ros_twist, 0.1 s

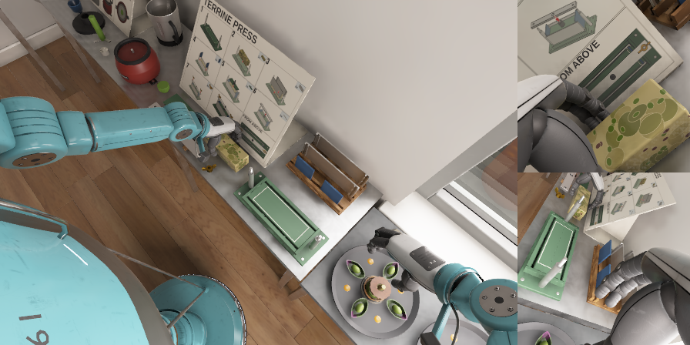R 481 -243 203, 0 0 -100, 35 94 0, 55, tips 15 12 124, 24 81 125, 6 82 125. L 484 256 35, 0 0 -100, -100 1 0, 64, tips 15 -7 124, 24 -86 125, 6 -86 125. Base. Camera 233 -136 788, 31 31 -90, 73 -68 2

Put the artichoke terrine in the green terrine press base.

right_twist: {linear: {x: 0.000, y: 0.000, z: 0.000}, angular: {x: 0.00, y: 0.00, z: 0.00}}
right_gripper: {position: 0.055}
right_thumb: {thumb_x: 0.000, thumb_y: 0.000, thumb_z: 0.000}
right_index: {index_x: 0.000, index_y: 0.000, index_z: 0.000}
right_middle: {middle_x: 0.000, middle_y: 0.000, middle_z: 0.000}
left_twist: {linear: {x: 0.000, y: 0.000, z: 0.000}, angular: {x: 0.00, y: 0.00, z: 0.00}}
left_gripper: {position: 0.056}
left_thumb: {thumb_x: -0.001, thumb_y: -0.037, thumb_z: 0.000}
left_index: {index_x: 0.000, index_y: 0.025, index_z: 0.000}
left_middle: {middle_x: 0.000, middle_y: 0.026, middle_z: 0.000}
cmd_vel: {linear: {x: 0.000, y: 0.000}, angular: {z: 0.00}}
